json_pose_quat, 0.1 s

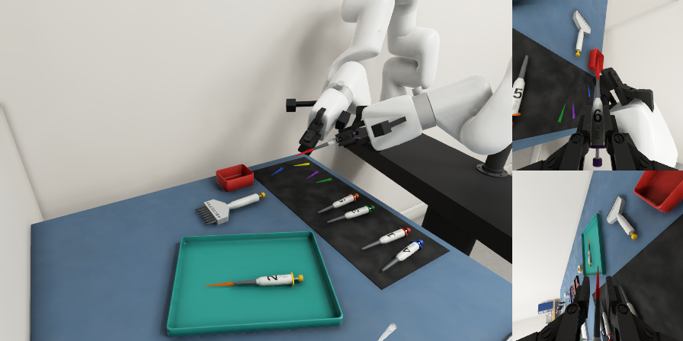R 588 -21 139, 74 51 -43, -21 -44 -87, 22. L 509 23 158, 69 -54 -48, 19 -50 84, 15. Camera 970 611 464, -32 -81 -49, -93 36 1
{"right": {"position": [0.588, -0.021, 0.139], "rotation": [0.437, -0.791, 0.302, -0.303], "gripper": 0.022}, "left": {"position": [0.509, 0.023, 0.158], "rotation": [0.424, 0.818, 0.265, 0.285], "gripper": 0.015}}

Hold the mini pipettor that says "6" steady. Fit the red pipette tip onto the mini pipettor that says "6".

{"right": {"position": [0.585, -0.035, 0.146], "rotation": [0.437, -0.791, 0.302, -0.304]}, "left": {"position": [0.510, 0.024, 0.159], "rotation": [0.420, 0.820, 0.264, 0.285], "gripper": 0.000}}
